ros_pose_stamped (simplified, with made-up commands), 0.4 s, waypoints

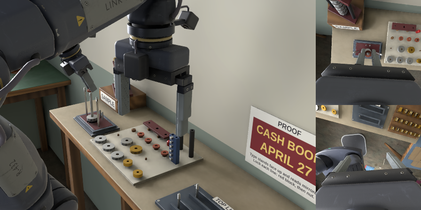R 232 -306 300, 0 0 -100, 0 -100 0, 110. L 558 209 130, 40 -13 -91, -32 -95 0, 19. Camera -198 -657 567, 72 56 -41, 62 -79 0
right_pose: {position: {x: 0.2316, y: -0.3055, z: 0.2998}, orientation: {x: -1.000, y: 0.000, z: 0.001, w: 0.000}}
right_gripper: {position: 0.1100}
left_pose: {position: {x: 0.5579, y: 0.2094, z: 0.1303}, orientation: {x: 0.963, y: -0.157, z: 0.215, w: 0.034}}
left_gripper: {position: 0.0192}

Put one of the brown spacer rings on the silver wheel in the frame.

right_pose: {position: {x: 0.2315, y: -0.3054, z: 0.2999}, orientation: {x: -1.000, y: 0.000, z: 0.001, w: 0.000}}
left_pose: {position: {x: 0.5573, y: 0.2094, z: 0.0964}, orientation: {x: 0.963, y: -0.156, z: 0.215, w: 0.034}}
left_gripper: {position: 0.0002}
